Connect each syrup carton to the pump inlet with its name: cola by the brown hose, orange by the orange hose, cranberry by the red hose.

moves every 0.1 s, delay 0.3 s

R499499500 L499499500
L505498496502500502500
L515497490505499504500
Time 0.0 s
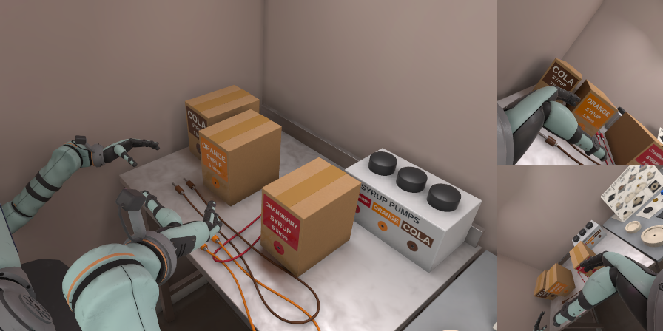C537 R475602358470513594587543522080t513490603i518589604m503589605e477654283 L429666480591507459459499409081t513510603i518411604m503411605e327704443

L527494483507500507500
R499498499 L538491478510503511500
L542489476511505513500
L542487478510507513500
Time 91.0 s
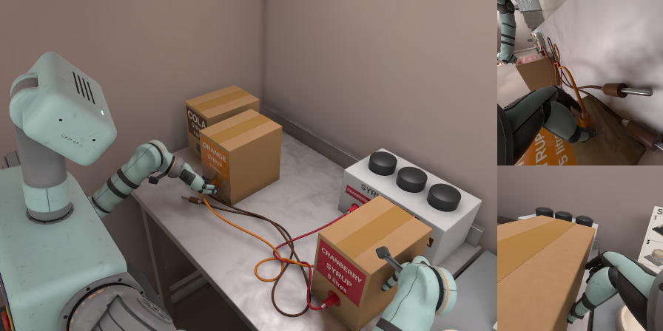C537 R576678389469582547584500555046t497504604i508589603m506537560e521672309 L472697484557558559435487575020t513483605i513438605m505463562e378704449

R476500527t510490502i503493501
R475499528t510485501i503498500m500500498e497508516
R472499530t511483501i503501500m500500498
R472498531t511483501i503503500
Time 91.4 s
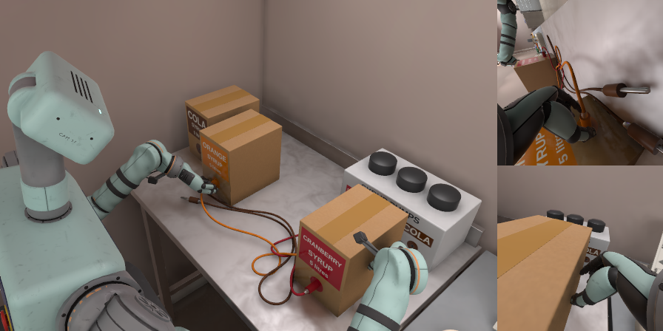C537 R569678398469582548584500555022t502520605i510574607m506537556e521674312 L472697484557558559435487575020t513483605i513438605m505463562e378704449

R474498530t512485501i503503500
R475498529t512488501i503503500m500500502
R475498528t512490500i503503500m500500503
R476498527m500500504
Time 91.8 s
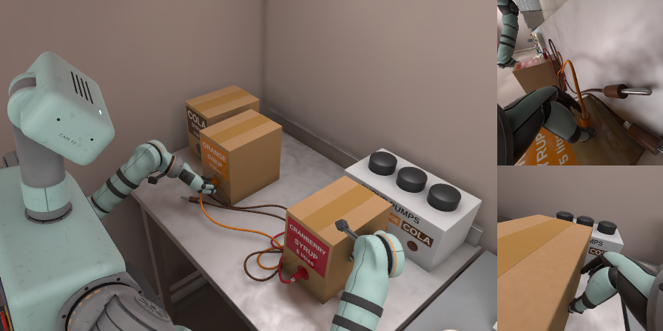C537 R561678406469583547583500555036t500509605i509578606m506537554e520676317 L472697484557558559435487575020t513483605i513438605m505463562e378704449

R478498525
R483498519t513496501i504498501
R491498508i504497501
R500497498
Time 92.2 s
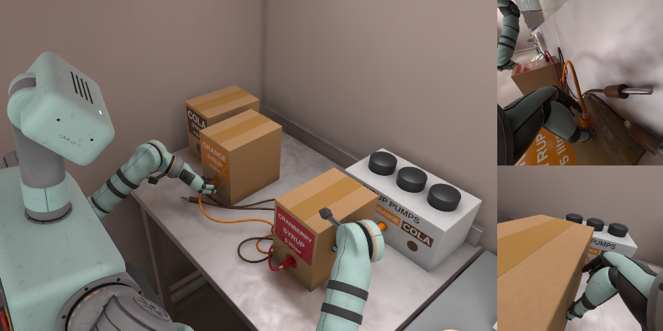C537 R555678414469582547583500555045t500502604i509583605m506537557e520677322 L472697483557558559435487575020t513483605i513438605m505463562e378704449

R506494491t511497501i504498501
R509489487e503496495
R510482486t504498500i501501500
R508479489t501496499i500503499m500500504
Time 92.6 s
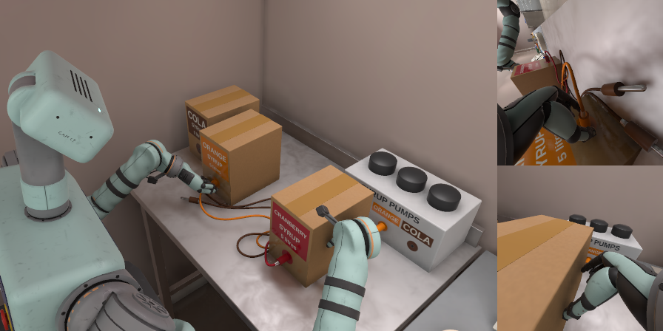C537 R554678415468582547582500557047t506499605i511581606m506537558e520677323 L471697485557558559435488575020t513483605i513438605m505463562e378704449

R504485494i500503499
hold
hold
R499498499
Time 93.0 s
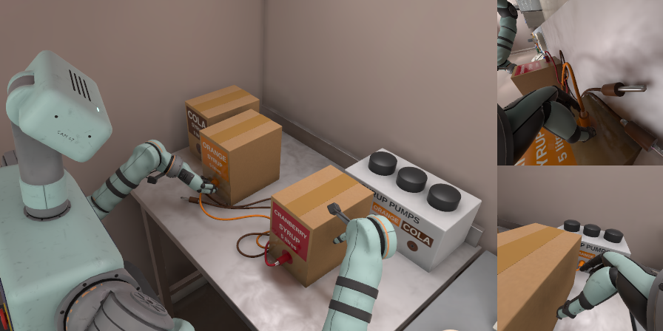C537 R558671410467582548582500557051t512496605i513582606m506537560e522674320 L472697484557558559435488575020t513483605i513438605m505463562e378704449

Lt500504500i500497500
L500498500t500509500i500491500
L501498501t500511500i500490500
L503499502
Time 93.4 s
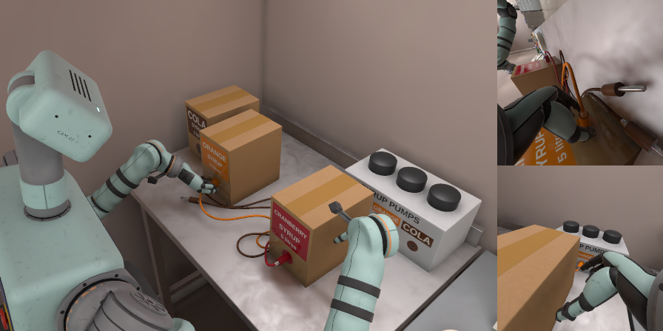C537 R558670410467582548582500557053t512494604i513584605m506537562e523673320 L472697484557558559435488575020t513483605i513438605m505463562e378704449

L504499503
L504498504
L505498505
L510499509
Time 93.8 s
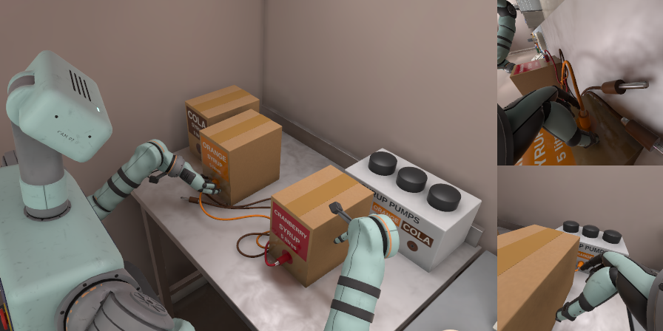C537 R558670410467582548582500557054t512494604i513584605m506537562e523673320 L473697485557558558435488575035t513493605i513428605m505463562e379704449

L516500515t497501500
L521501520t495500500i498499501e521496509
L522502521t493501500i496499501e521496508
L520502519t492501500i497498501e518496508
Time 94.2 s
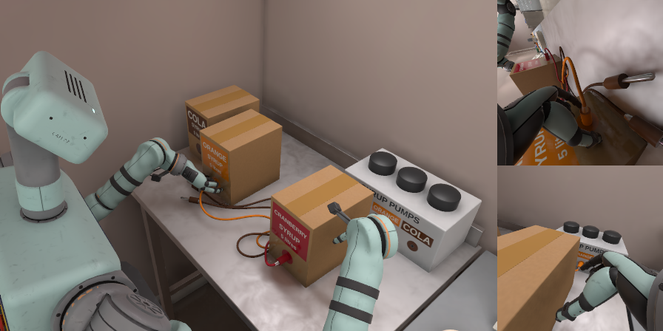C537 R557669409467582548582499557054t512494604i513584605m506537562e523673320 L475696486557558559435488575036t517494604i516428605m505463562e381703451

L517501516i496498500
L512500512t492501500
Lt494499500i498497500
L500500501t497495500i500502500m500500499
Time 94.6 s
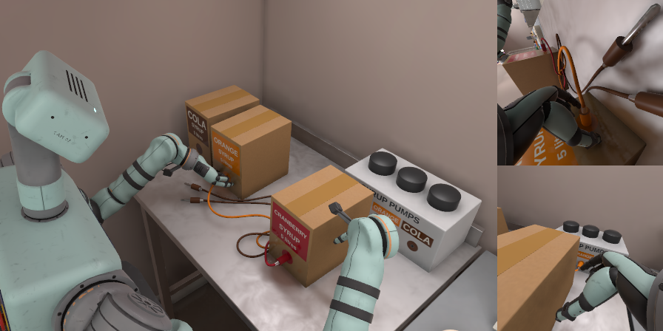C537 R558670410467582548582500557054t512494604i513584605m506537562e523673320 L482697493557558558435488575036t515494605i513428606m505463562e388701455

L495500496t498490499i500508499m500500497
L490499492t499484499i501514499
L488498490t500504500i500497500m500500501
L491497493i500492500
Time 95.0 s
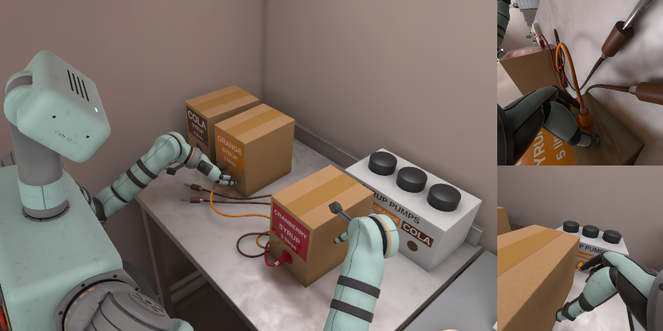C537 R558670410467582548582500557054t512494604i513584605m506537562e523673320 L483697494557558559435488575034t513492605i512428606m505463562e390701456

L496498497
hold
hold
hold
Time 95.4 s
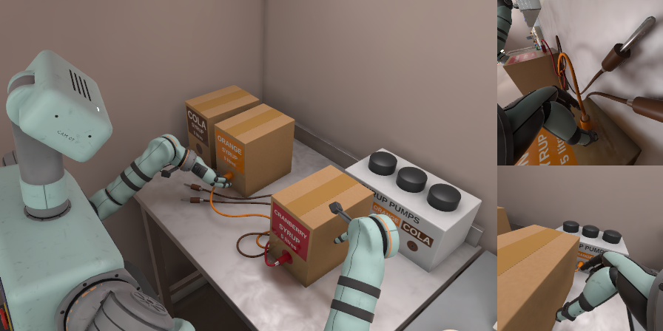C537 R558670410467582548582500557054t512494604i513584605m506537562e523673319 L480697491557558559435488575032t513491605i513429606m505463562e386702454

hold
L499498499
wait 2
L492492492t500497500i500503500e497501497
L484483486t500492500i500508500e492501499
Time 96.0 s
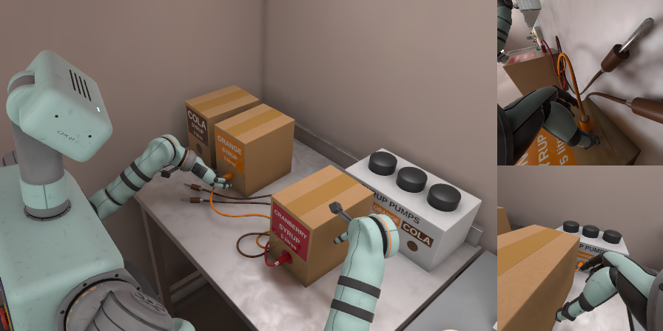C537 R558670410467582548582500557054t512494604i513584605m506537562e523673320 L480697491557558559435488575036t512494605i513427605m505463562e386702454

L477473490499496503500t500489500i500512500e490494511
L473468498497492507500t500496500i500504500e491486524
L477472508495488508500t501484497i501515497m500500498
L485480515494486507500t500499500i500503500m499500500
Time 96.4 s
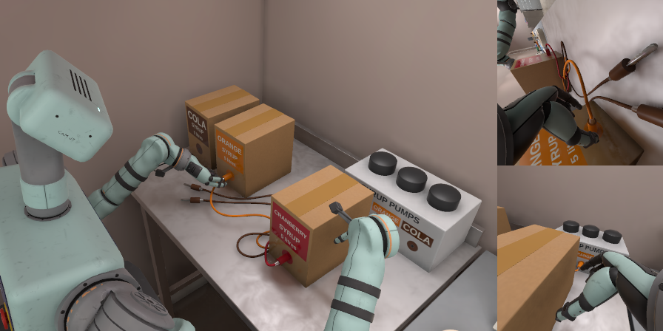C537 R558670410467582548582500557054t512494604i513584605m506537562e523673320 L476693488556558559435487575030t513490605i513432605m505463562e384702453

L492487515494484506500t500499500i500502500
L497492510494483505500t501490498i501511498m500500499
L500495505494483503500t500501500i500498500m500500501e513495508
L502497502495484502500e515498503
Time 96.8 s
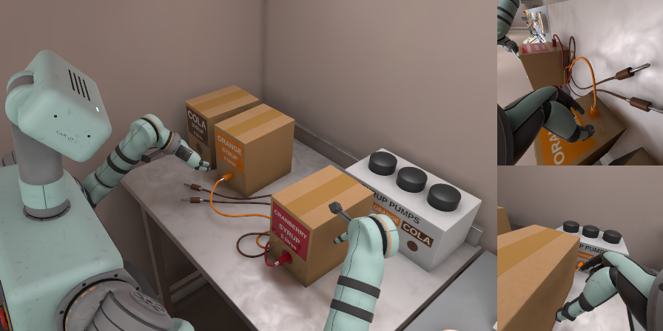C537 R558670410467582548582500557054t512494604i513584605m506537562e523673320 L467683492538568563423485562015t513480604i513442605m505463561e381695464

L503498500495483501500
L502499499496483501500
L502500498496483500500
L502500498497483499500
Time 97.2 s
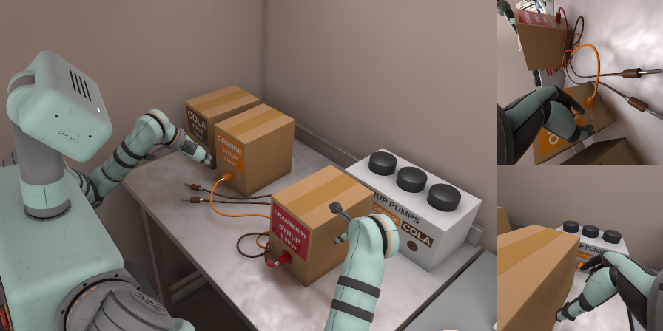C537 R558670410467582548582500557054t512494604i513584605m506537562e523673320 L467682494518575564410486542016t513480604i513441605m505463562e386692468

L502501498497482499500e517505493
L502501498497482499500
L502501497498483499500
L501501497499483499500
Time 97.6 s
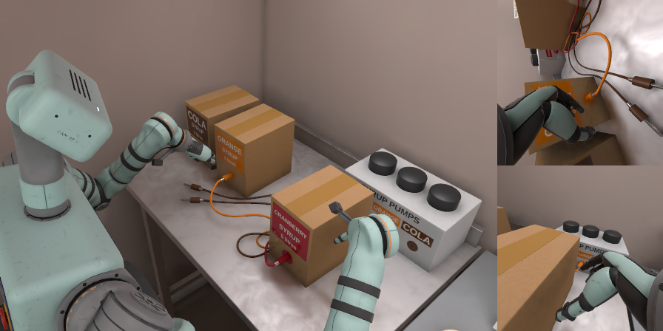C537 R558670410467582548582500557054t512494604i513584605m506537562e523673320 L467683494501578562402488518018t513482604i513439605m505463563e391693468

L501501497499482498500
L501501498499482498500
L501502498500483498500
L501502498500483498500
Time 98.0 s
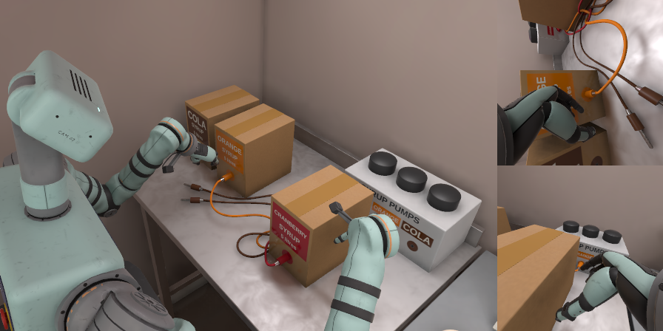C537 R558670410467582548582500557054t512494604i513584605m506537562e523673320 L468684493486581558401490491018t513482604i513439605m505463563e398695464

L501502497500482499500
L500502497501482499500
L500503498501482498500
L500503499501483498500
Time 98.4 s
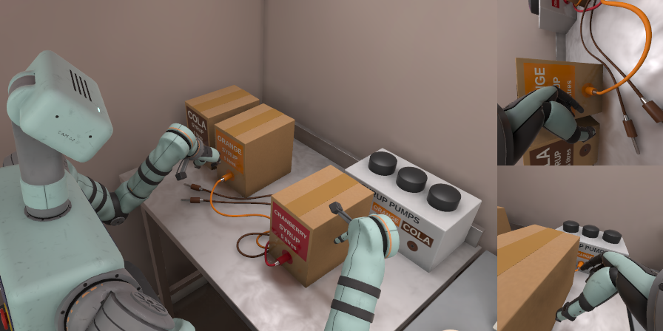C537 R558670410467582548582500557054t512494604i513584605m506537562e523673320 L468685492474582551407492465018t513482604i513439605m505463563e405697458

L500503499501483499500
L500504498501482499500
L499504498502482499500
L499504499502483499500
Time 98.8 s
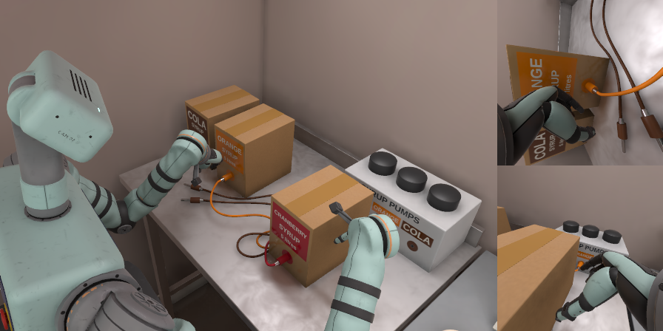C537 R558670410467582548582500557054t512494604i513584605m506537562e523673320 L468687491463582543420495441018t513482604i513439605m505463563e412698451

L499505500502483499500
L498506500502483499500
L498507499501485499500
L498506500501488500500
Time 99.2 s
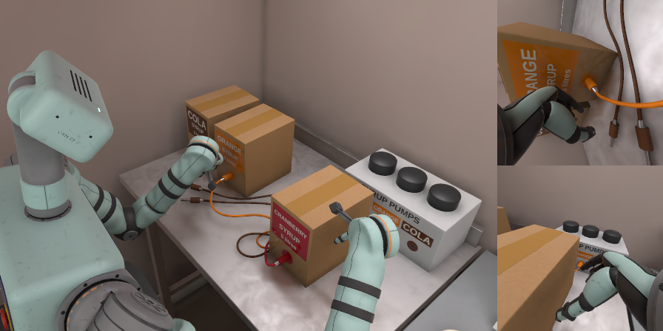C537 R558670410467582548582500557054t512494604i513584605m506537562e523673320 L468690491454582534439497421018t513482604i513439605m505463563e418699445

L498505501501492500500
L498504500501495500500
L497502500500497500500
L498501500
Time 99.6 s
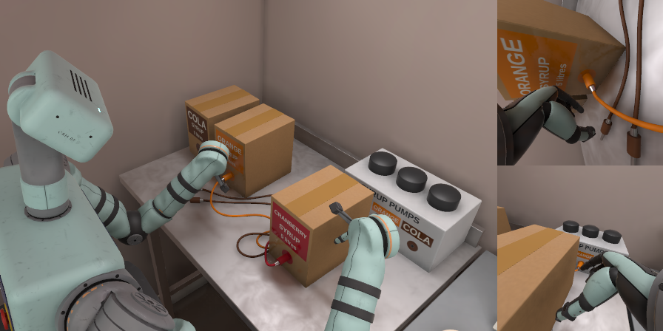C537 R558670410467582548582500557054t512494604i513584605m506537562e523673319 L468693490448582525457499410018t513482604i513439605m505463563e422698441

Le498499505
hold
hold
hold
